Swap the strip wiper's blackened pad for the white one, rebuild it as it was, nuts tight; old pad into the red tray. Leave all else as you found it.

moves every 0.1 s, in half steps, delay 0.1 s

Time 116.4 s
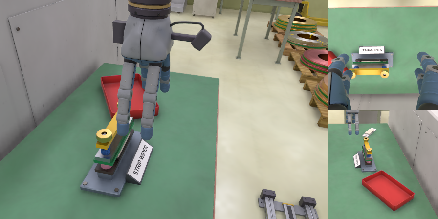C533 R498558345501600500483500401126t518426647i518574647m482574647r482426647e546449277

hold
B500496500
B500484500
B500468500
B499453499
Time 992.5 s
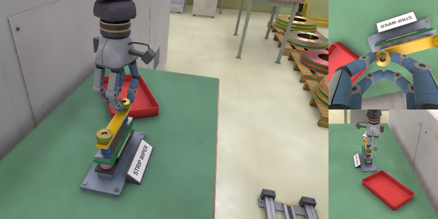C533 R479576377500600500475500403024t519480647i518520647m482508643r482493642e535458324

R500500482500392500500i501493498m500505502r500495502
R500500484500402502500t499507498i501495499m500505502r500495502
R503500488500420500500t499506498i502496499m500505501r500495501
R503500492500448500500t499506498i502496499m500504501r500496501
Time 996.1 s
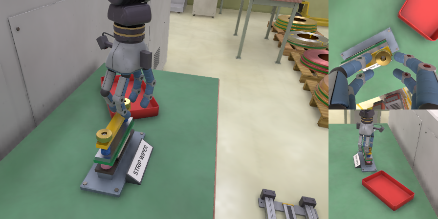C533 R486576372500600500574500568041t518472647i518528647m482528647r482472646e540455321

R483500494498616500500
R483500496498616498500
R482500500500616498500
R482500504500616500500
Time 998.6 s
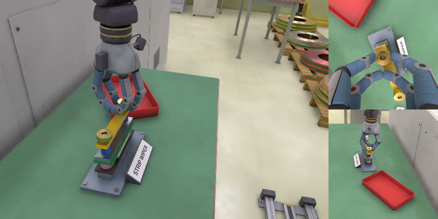C533 R481576372500600500591500458024t519480646i518520647m482505642r482492642e537456321

R516500498500402500500t500511496i500483494m500499500r500501500
R516500500502388500500t499510497i500486496m500502501r500499501
R517500504502382500500t499509497i500488496m500503501r500497501
R515498506502380500500t499507498i500490497m500505502r500496502
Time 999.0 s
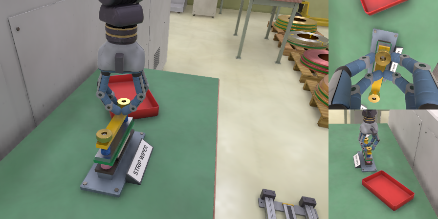C533 R484576371500600500597500524024t519480647i518520647m482506642r482491643e539455321

R513500511500380500500t499506498i500490497m500505502r500495502
R514500513500382500500i500491498m500505502r500495502
R508500517500382502500t500504499
R506500517500380500500t500506498i501490497m500501500r500499500
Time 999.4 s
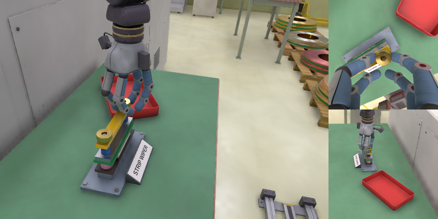C533 R487576374500600500548500588025t519480647i518521647m482512645r482486645e540455322

R502500518502380500500t500507498i501489496m500499499r500501499
R500500516502380500500t499506498i501490497m500499500r500501500
R498500516500382500500t499507498i501489497m500499500r500501500
R492500515500382500500t499505498i501491497m500501500r500499500
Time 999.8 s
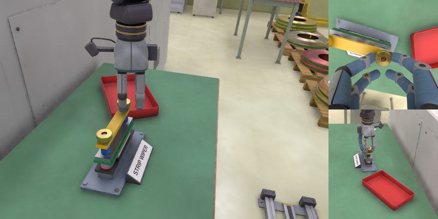C533 R487576377500600500467500595025t519480647i518521647m482511644r482486644e540456324

R489500513500382500500t499506498i501490497
R487500512502380500500t499505499i501492498
R483500508502380500500i501492498m500502501r500498501
R483498506502380502500t500507498i501489497m500498500r500502500
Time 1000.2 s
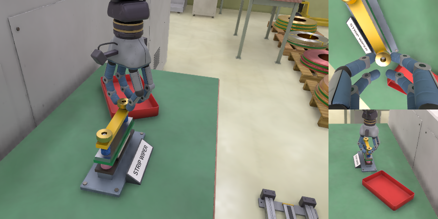C533 R485576380500600500408500540025t518480647i518521647m482512644r482485644e538457325

R482500500500382500500t500506498i501492498m500501501r500499501
R482500498500382500500i501493498
R483500494500382500500i501493498m500501500r500499500
R485500490502382502500t499505498i501494498m500501500r500499500
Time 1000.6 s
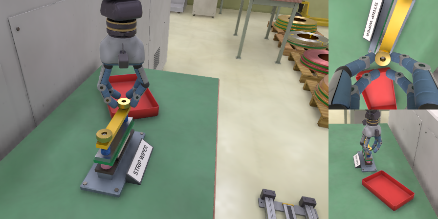C533 R482576380500600500405500470025t519479647i518520647m482513645r482485645e536458326

R485498490502382502500i501494498
R488500485502380500500i501494498
R492500485500380500500t499507498i501494498
R498500482500382500500t500509497i501491497m500497499r500503499
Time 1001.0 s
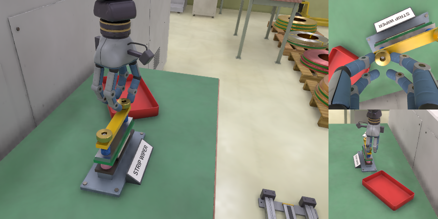C533 R479576377500600500468500405025t518479647i518520647m482513645r482484645e535458324

R502500482500382500500t500508498i501492498m500498500r500502500
R502500482502394502500t500508497i501489497m500497499r500503499
R502500486500416502500t500509497i501489497m500498499r500502499
R503500492500446500500t499508497i502489497
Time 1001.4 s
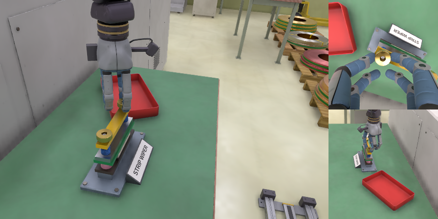C533 R479576374500600500543501410025t519479647i518520647m482511644r482487645e536457323

R502500496500474500500t499510497i502489497m500498499r500502499
R500498498500492500500t499508498i502492498m500501501r500499501
R500498500t499509497i502490497m500500501r500500501
R500500500i502489497m500499500r500501500
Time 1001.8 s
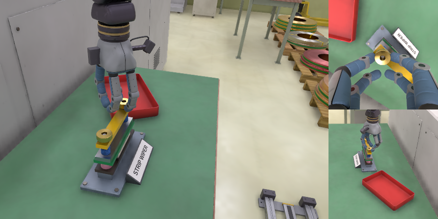C533 R480576373500600500558500418025t519479647i518520647m482510644r482488644e536457322

R500500500500504500500t500504498i501494498m500499499r500501499
R500500500500508500500t501500500i500499500
R498500502500520500500t500499500i500501500m500501500r500499500
R496500504500534500500m500502500r500498500
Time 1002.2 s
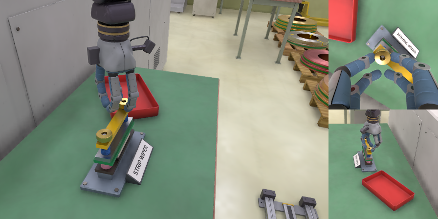C533 R480576373500600500555500416026t519478647i518520647m482509643r482488644e536457322

R497500508500558500500t500499500i500501500
R497500512500586500500i500501500m500503500r500497500
R500500516498606500500t500495500i500505500m500506501r500494501
R500500518498614500500t500493499i500507499m500514502r500489502
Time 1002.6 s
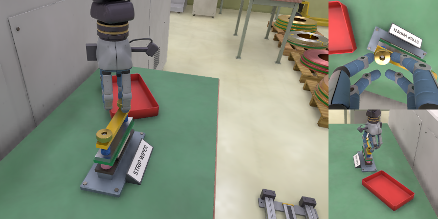C533 R479576375500600500510500401029t519477647i518522647m482512644r482486644e535458324

R504500518498614498500t500494499m500514502r500489502
R508502515500614498500t500498500m500511502r500491502
R512502515500614500500t500501500i500501500m500506501r500494501
R514500513500614500500m500503501
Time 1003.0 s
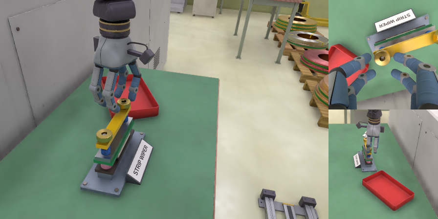C533 R480576379500600500436500423042t519470647i518528646m482526646r482475646e536458325

R515500508498614500500
R517500504498614500500
R516500502498614500500
R516500500500614500500
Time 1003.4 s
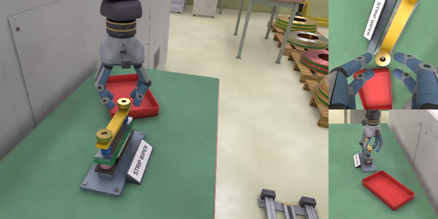C533 R483576380500600500400500493040t519472647i518528647m482527647r482472646e537458326

R516500496500614498500
R515500492498614500500
R513500488498614500500
R513498486500614500500
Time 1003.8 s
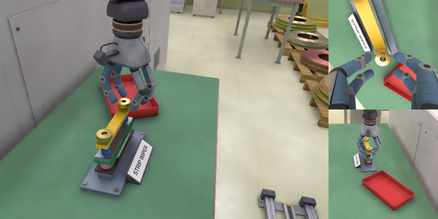C533 R486576379500600500425500566040t519472646i518528647m482527647r482472646e539456325

R507500487500590498500
R503500494500548500500
hold
hold
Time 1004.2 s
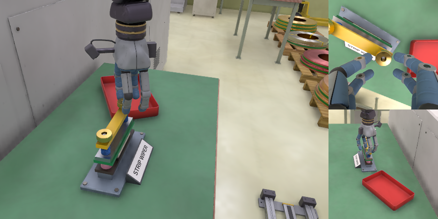C533 R487576377500600500467500594040t519472646i518528647m482527647r482472646e540456323

hold
Rt500503500i500496500m500496500r500503500
Rt500507500i500495500m500495500r500506500
Rt500510500i500495500m500495500r500504500
Rt500505500i500495500m500495500r500504500
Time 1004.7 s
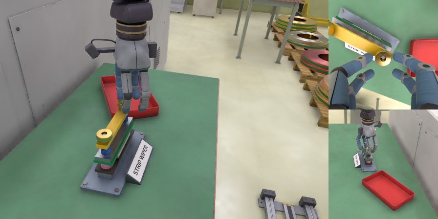C533 R487576377500600500467500594035t519474646i518525647m482525647r482475646e540456323

Rt500504500i500495500m500495500r500504500
Rt500499500i500495500r500504500
Rt500501500i500498500m500499500r500500501
Rt500506498i500492497m500494498r500505498
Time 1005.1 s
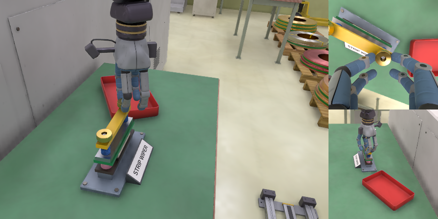C533 R487576377500600500467499594027t519478647i518522647m482519647r482480646e540456323

Rt500511496i500487495m500488495r500511496
Rt500513495i500483493m500485494r500515494
R500500500500496500500
R500500502500486500500t500513496i500483494
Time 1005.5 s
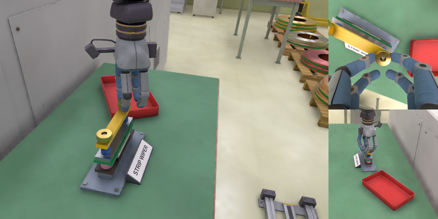C533 R487576377500600500467500594024t519480646i518521646m482507642r482491642e540456323

R498500504500468500500r500503500
R497500506500450500500m500498500
R495500509500426500500
R491500511500404500500t499510496i500485495m500500501r500499500
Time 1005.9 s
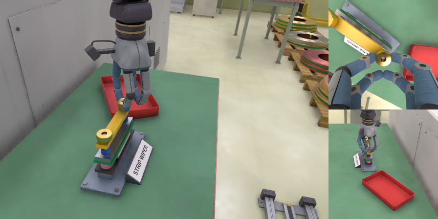C533 R487576378500600500444500583024t520481647i518521646m482506642r482493642e539456324

R487500512502388500500t499508497i500488496m500502501r500497501
R483500508502382500500t499507498i500490497m500504501r500495501
R483498508502380500500t499505499i500492498m500505502r500495502
R482500502500382500500i501493499m500505502r500495502
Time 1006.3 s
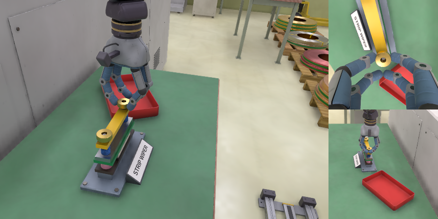C533 R484576380500600500402500520024t520480647i518520646m482509643r482489643e537458325

R482500498500382502500t499507498i501491498m500502501r500499501
R483500494500382502500t499508497i501491497
R485500490502380502500t499505498i501494498m500502500r500498500
R485500490502382502500i501495498
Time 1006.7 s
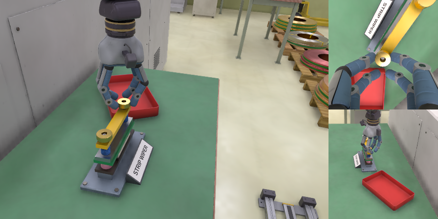C533 R481576379500600500419500442024t519480647i518520647m482512644r482487645e536458325

R488500485502382500500i501495499m500503501r500497501
R492500485502382500500t499508498i501494498m500500501r500499500
R496500482502382500500t499510497i501490497m500495499r500505499
R500500480500382500500i501490497m500496498r500504498
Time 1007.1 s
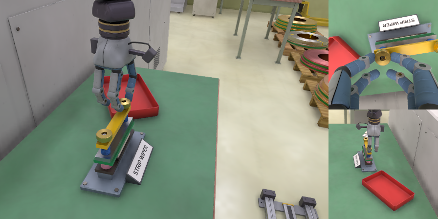C533 R479576377500600500488500401025t519479647i518521647m482514645r482485645e535458324

R500500482500394500500i501488497m500495498r500505499
R504498485500416500500t500507498i501492498m500501500r500499500
R503498490500444500500i501491497
R504500496500474500500t500506498i501494498m500504501r500496501
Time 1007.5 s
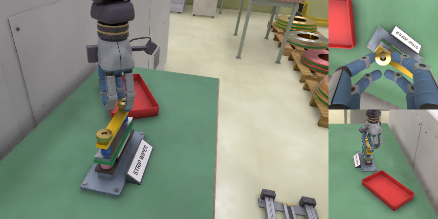C533 R479576373500600500552500415025t519480647i518520647m482510644r482488644e536457322

Ri501494498
Ri501494498
R500500500500500500500t499509497i501491497m500498499r500502499
R500500500500502500500t500505499i500496499m500499500r500501500
R498500500500508500500t501500500i500500501
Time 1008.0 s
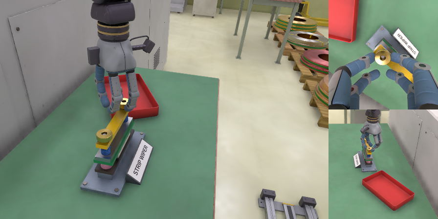C533 R480576373500600500558500418025t519479647i518520647m482512644r482486644e536457322

R498500502500520500500t500499500i500501500m500501500r500499500
R498500504500536500500t500499500m500502500r500498500
R497500508500560500500t500499500i500501499r500497500
R497500512498588500500t500499499m500503500
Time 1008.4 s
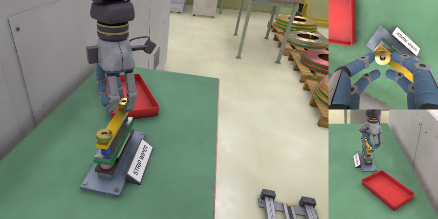C533 R479576374500600500542500409028t519477647i518522647m482513644r482485644e536457323

R498500516498608500500t500495500i500505500m500506501r500494501
R502500518498614500500t499493499i500507500m500512501r500490501
R504500518500616500500t499495500i500505500m500512502r500490502
R508500515500616500500t500498500i500503500
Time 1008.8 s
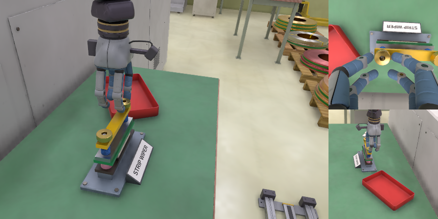C533 R479576377500600500470500405039t519472647i518526647m482520645r482478645e535458325

R510502513500616500500t500501500m500505501r500496501
R514502513498616500500
R515500508498616500500r500498500
R517500504498616498500
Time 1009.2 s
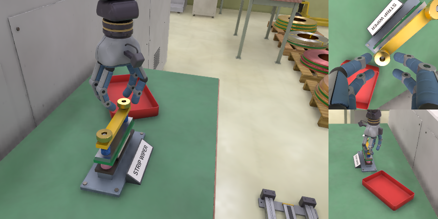C533 R481576380500600500410500457040t518472647i518528647m482527646r482473646e536458326

R518500502500616498500
R518500500500616500500
R517500494500616500500
R515500490498616500500
